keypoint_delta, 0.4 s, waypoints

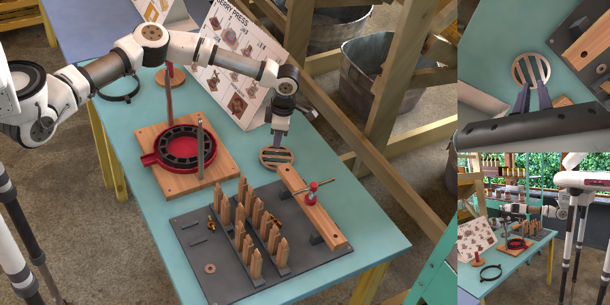R 171 1055 1048, -2 100 0, -15 -1 -99, 16. Base. Camera 1135, 2 73 69, 100 -3 0

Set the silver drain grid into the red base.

R506573504499500501503501501 B500500500
